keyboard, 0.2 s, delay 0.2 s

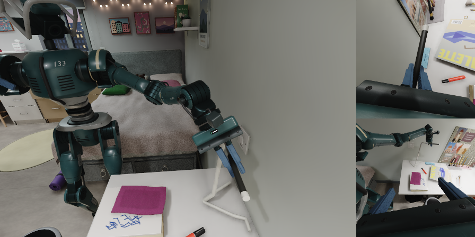R -590 130 521, 87 50 -7, 12 -33 -94, 110. L 128 303 302, 44 75 -49, -86 51 0, 12. Camera 655, -2 46 89, 100 4 0

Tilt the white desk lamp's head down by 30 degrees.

L> a1 f1 s1 i2 x4
